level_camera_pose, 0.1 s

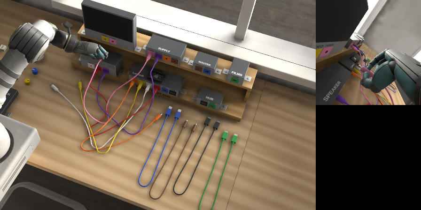R -150 1236 1029, 49 87 5, 83 -45 -32, 0, tips 15 29 90, 15 46 92, 6 37 53. Base. Camera 2160, 3 83 56, 100 -4 0
R463809507549587505583455468000t500500500i500500500m500500500 B500500500

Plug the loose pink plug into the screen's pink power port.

R464810510549587504583455468000t502518488i504482486
